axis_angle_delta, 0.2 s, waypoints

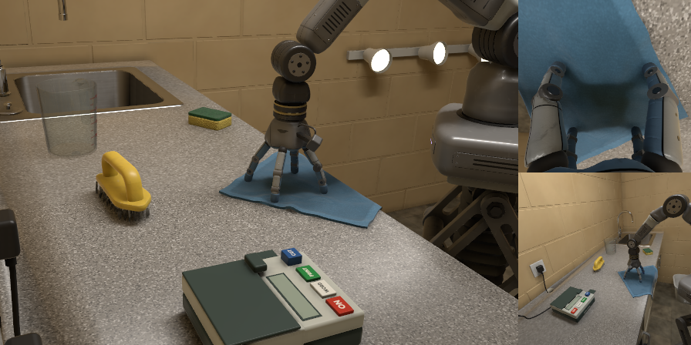R 390 231 14, 1 0 -100, 100 2 1, 126, tips 0 -73 123, 72 0 123, 0 73 123, -74 0 123. Camera 145 1172 428, 28 -88 -38, -95 -32 4

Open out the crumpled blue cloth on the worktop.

position: 1.8 1.9 -0.3; rotation: -0.02 -0.03 1.00 7.3; thumb: 0.0 0.2 0.1; index: 0.0 0.0 0.0; middle: 0.0 0.0 0.0; ring: 0.3 0.0 0.1
